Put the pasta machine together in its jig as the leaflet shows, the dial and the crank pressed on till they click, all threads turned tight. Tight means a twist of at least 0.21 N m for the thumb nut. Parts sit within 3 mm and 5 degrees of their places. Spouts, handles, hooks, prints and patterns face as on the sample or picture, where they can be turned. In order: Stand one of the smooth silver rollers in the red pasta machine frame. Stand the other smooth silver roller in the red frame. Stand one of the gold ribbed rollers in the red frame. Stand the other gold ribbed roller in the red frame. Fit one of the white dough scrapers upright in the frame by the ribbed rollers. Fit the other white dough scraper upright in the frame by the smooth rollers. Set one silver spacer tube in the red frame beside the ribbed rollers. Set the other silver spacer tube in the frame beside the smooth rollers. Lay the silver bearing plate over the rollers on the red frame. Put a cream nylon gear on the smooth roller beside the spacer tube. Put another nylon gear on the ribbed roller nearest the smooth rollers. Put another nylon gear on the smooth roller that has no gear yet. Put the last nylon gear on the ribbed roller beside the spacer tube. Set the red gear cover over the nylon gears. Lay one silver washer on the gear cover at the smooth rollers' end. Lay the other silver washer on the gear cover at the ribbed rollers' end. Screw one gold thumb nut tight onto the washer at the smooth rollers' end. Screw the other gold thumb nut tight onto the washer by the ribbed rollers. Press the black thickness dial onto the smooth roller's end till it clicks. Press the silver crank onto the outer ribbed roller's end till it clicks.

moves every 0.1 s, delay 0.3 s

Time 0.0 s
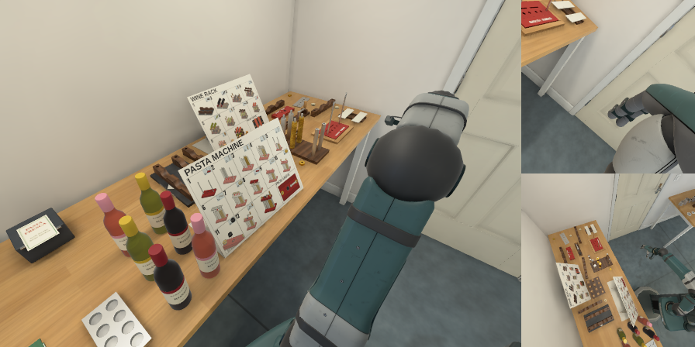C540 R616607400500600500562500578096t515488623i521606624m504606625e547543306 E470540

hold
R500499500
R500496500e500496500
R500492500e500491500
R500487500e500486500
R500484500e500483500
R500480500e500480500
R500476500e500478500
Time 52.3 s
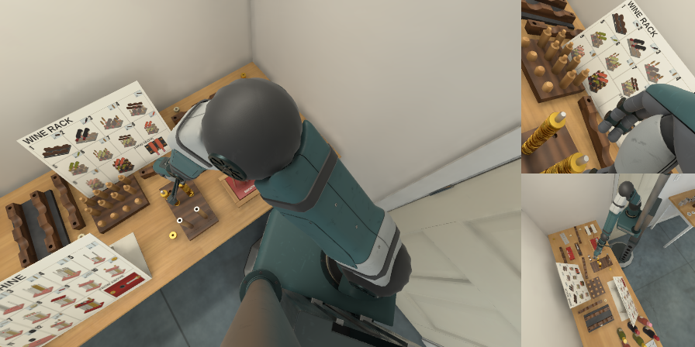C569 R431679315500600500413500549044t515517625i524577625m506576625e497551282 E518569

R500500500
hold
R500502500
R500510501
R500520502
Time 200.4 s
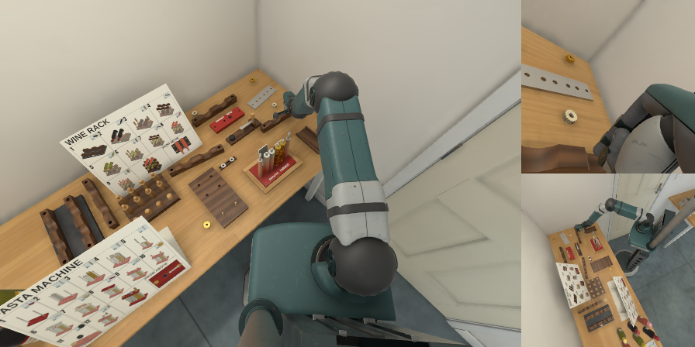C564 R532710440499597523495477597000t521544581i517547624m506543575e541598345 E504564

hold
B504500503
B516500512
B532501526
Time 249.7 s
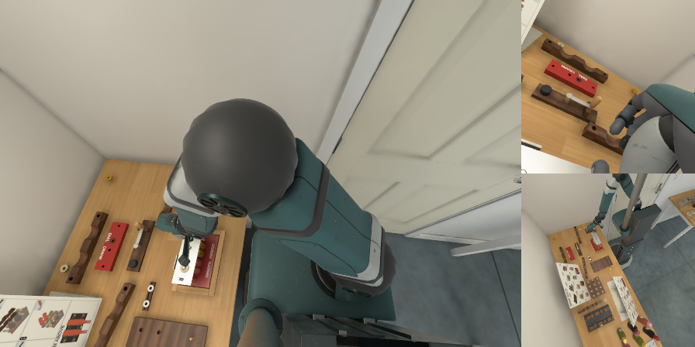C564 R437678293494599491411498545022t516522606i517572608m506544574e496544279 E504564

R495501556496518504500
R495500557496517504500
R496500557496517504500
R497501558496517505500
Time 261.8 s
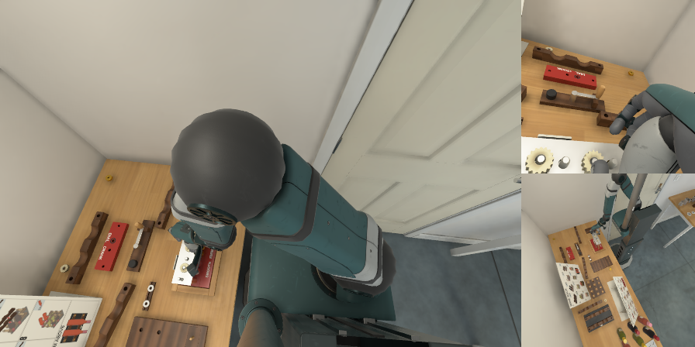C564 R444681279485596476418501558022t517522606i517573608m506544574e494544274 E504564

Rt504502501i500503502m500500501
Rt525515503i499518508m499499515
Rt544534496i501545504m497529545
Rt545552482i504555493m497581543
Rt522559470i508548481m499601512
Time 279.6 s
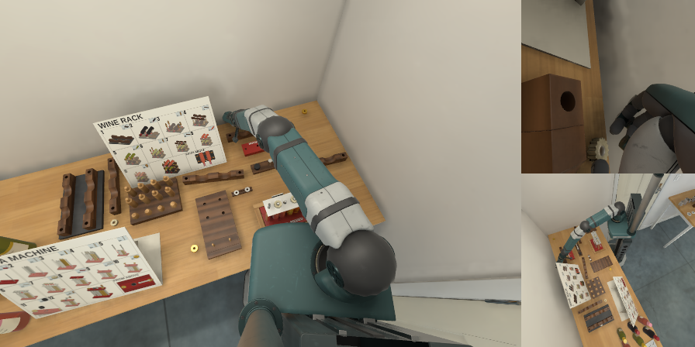C564 R472730433526590535419501558021t517522606i517573608m506543574e511626338 E504564

hold
R500500500t500505500i500495500
hold
Ri500495500
Ri501495500
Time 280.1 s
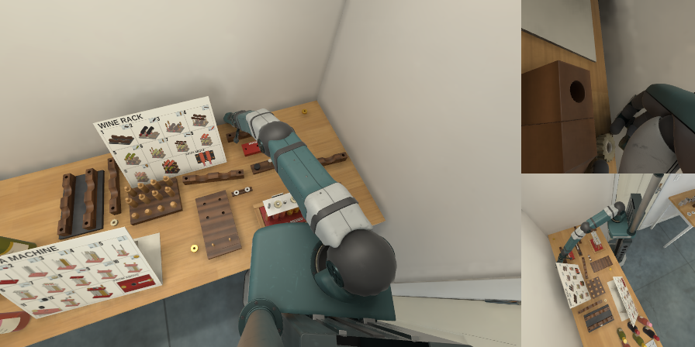C564 R472731433526590535419500559022t517521606i517572608m506543574e512627338 E504564

Rt501501500i501495500
Rt501502500i501495500
Rt500503500i500495500
Rt499500500i500499499
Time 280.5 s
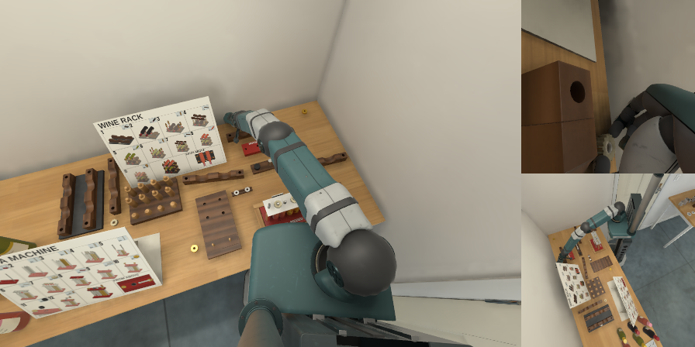C564 R472731433526590535419500558013t517526606i518565608m506543574e512627338 E504564

Rt500502499i500497498m500500498
Rt501504498i501496497m500500497
Rm500500497
R500497500t500505498i501494498m500500497
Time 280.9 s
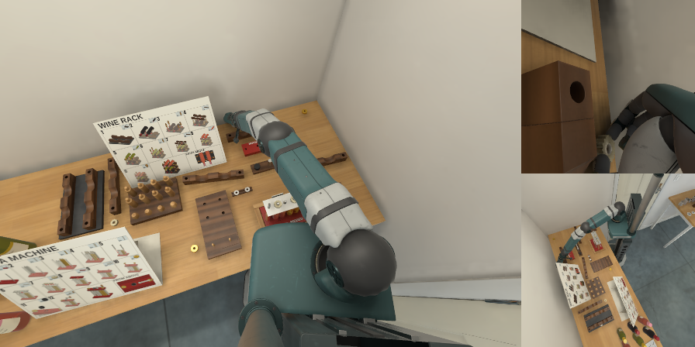C564 R472731433526590535419500558011t517527607i518563608m506543574e512627338 E504564

R500494500t500503499m500500497
R500490500t499501499i500495498m500500497
R501487500m500500497
R501485500500500500500i501496498m500500497
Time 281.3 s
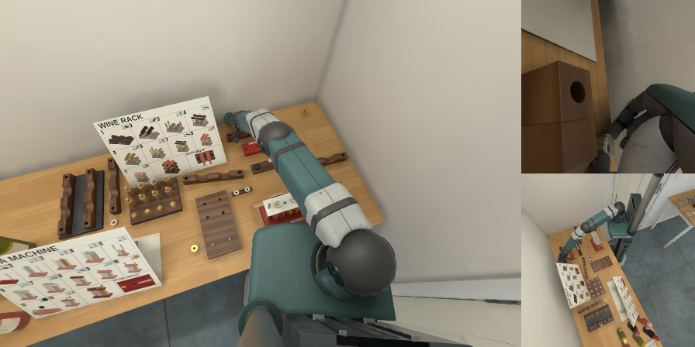C564 R472731433526590535419500558010t518529606i518563608m506544570e511625338 E504564

R500485500
R500491500
hold
hold
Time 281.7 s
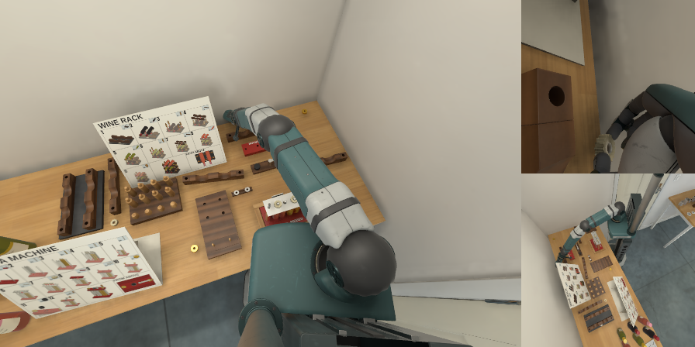C564 R472725433526590536419500558010t517529606i518563608m506544567e511619339 E504564

R501489499
R504477496500501500500
R511469488
R519469479500502500500
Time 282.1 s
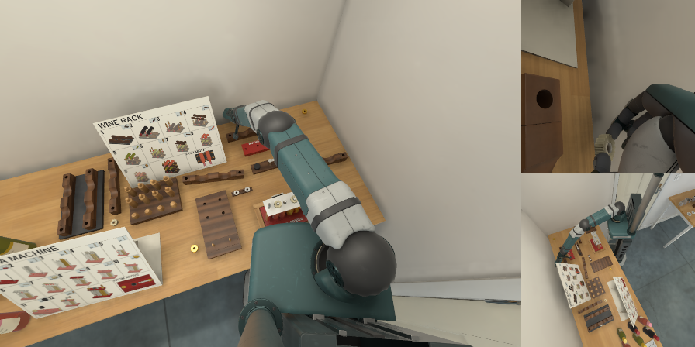C564 R472724433526590535419500558010t517529606i518563608m506544566e511616339 E504564

R527472471500503500500t500502499i501495498
R532475465499503500500m500501500
R533477463499503500500t500503499i501494498m500501499
R534478463499503500500i501493497m500501498
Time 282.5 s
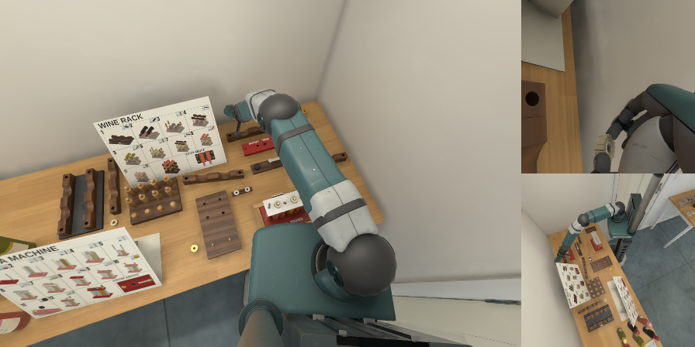C564 R477712427526590536420499560010t517529606i518563608m506544566e513596338 E504564

R535478463499504500500t500504498
R535478463499504500500m500500498
R534478463500504500500
R534478463500504500500
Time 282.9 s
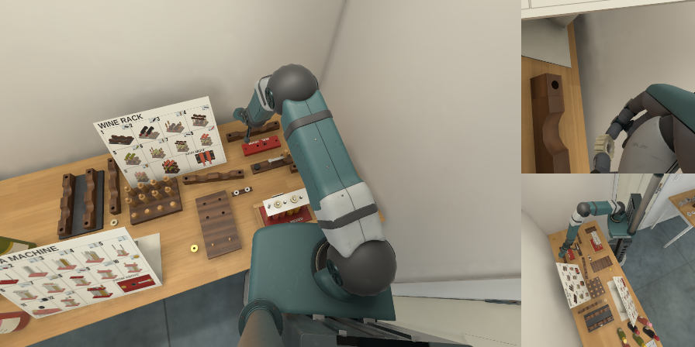C564 R490702412527590534422499563010t518529607i518563608m506545565e518576334 E504564

R534478463499504500500
R535478464499505500500
R535479464499505500500
R534479463499505500500
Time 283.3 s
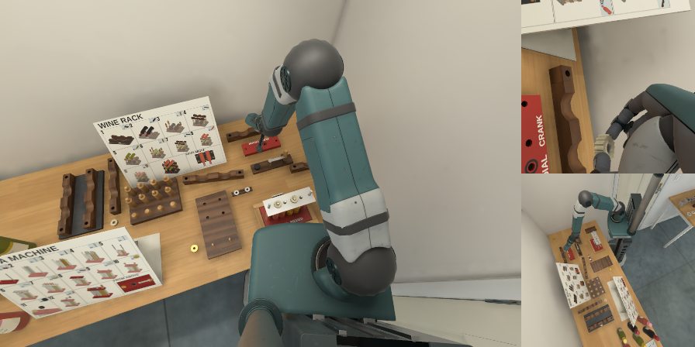C564 R504693396528590533426499567010t518529607i518563608m506545563e524562327 E504564

R533479465500505500500
R531480467500505500500
R526485474499505500500
R519490482499504500500
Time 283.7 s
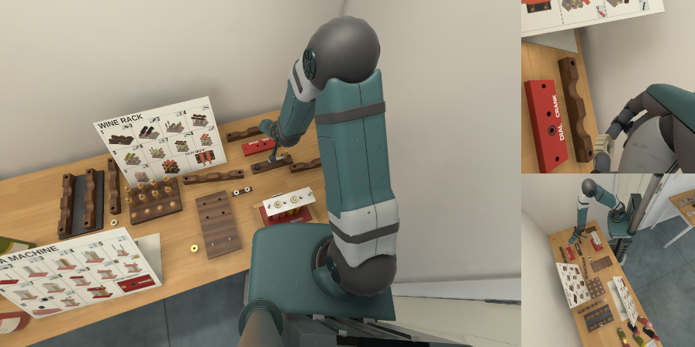C564 R517684380530590531431499572010t518529607i518563608m506545563e531550319 E504564

R510495491
R504498497t500501499i501495498
Ri500496498m500500501
Rm500500502
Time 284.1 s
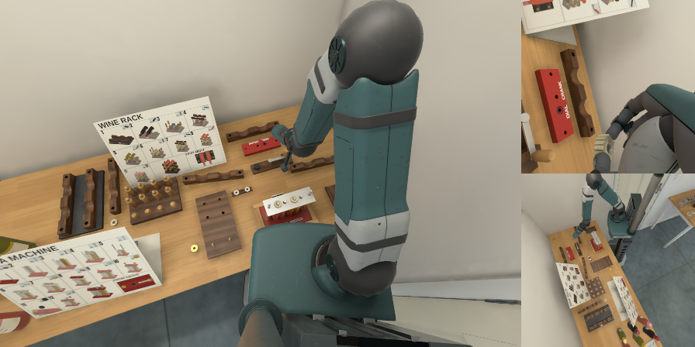C564 R526678370532590529435498576010t518529607i518563608m506545563e535544313 E504564

Rm500500503 B499500500
Rt499501499 B492500500
B480500501
B465500504
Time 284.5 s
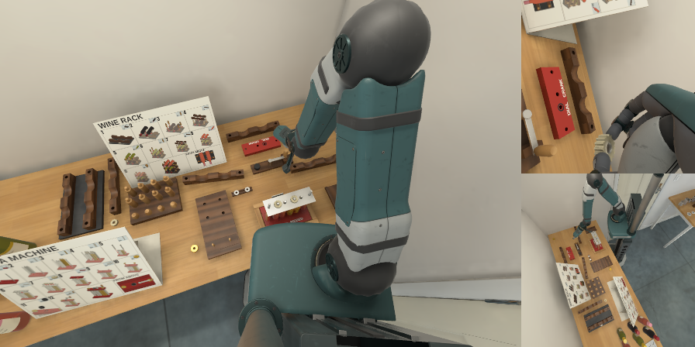C564 R526678370532590528435499576010t518529607i518563608m506545564e535544313 E504564

B452499510
B443499510
B438498508
B437498507
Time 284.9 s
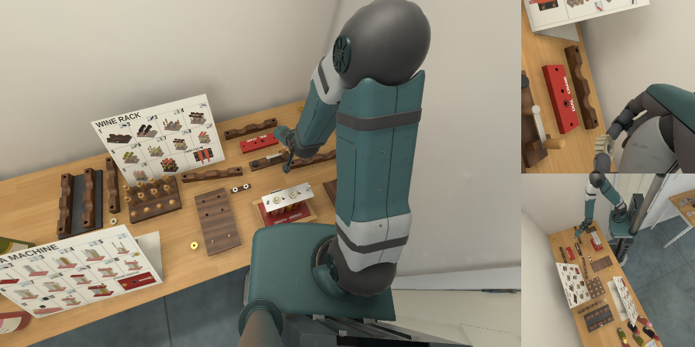C564 R526678370532591528435499576010t517529607i518563608m506545566e535544309 E504564

B439498506
B445498503
B455498502
B468498501
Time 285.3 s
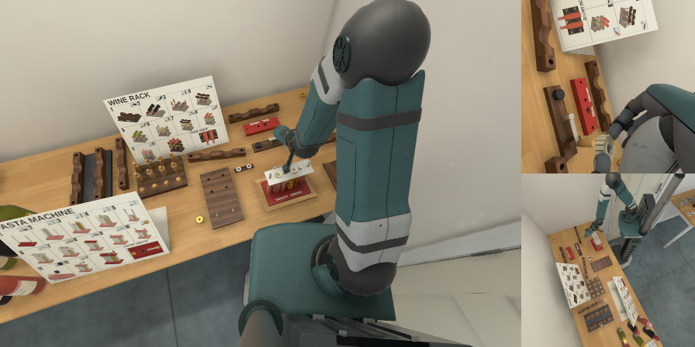C564 R526678370532590528435499576010t517529607i518563608m506545566e535544310 E504564

B484498500
hold
hold
hold
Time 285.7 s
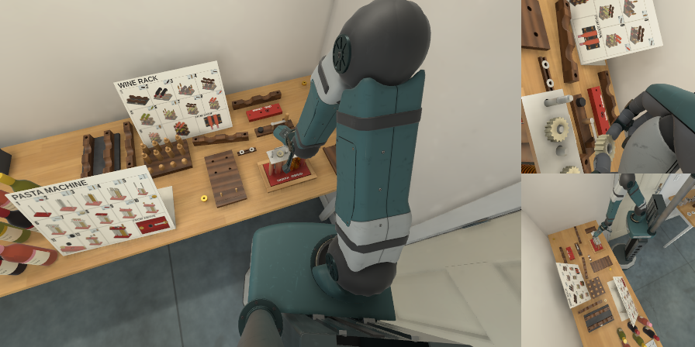C564 R526678371532590529435499576010t517529607i518563608m506545566e535544313 E504564

hold
hold
hold
B500500500
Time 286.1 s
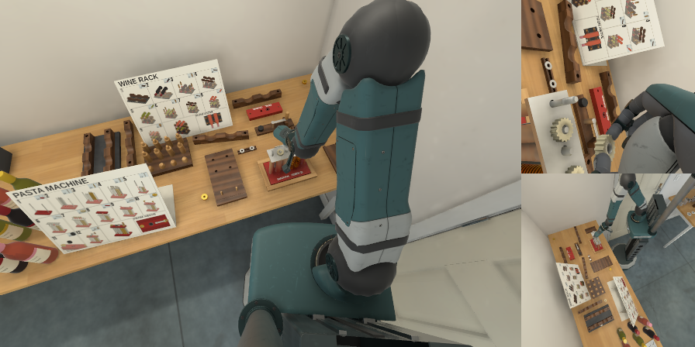C564 R526678370532590528435499576010t517529607i518563608m506545566e535544313 E504564

R500497500
R500494499
hold
R501500500
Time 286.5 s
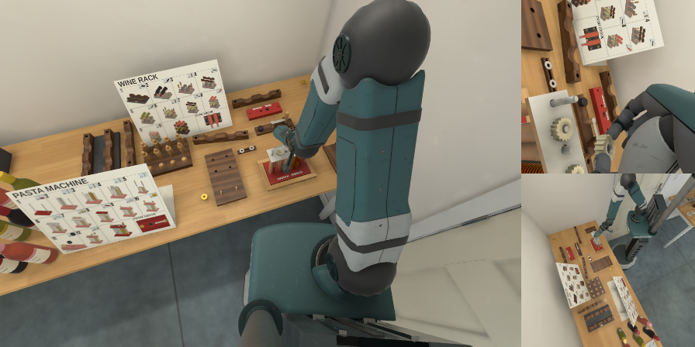C564 R526678370532590528435499576010t517529607i518563608m506545566e535544312 E504564

R502503500
R502505500
R501504500
hold
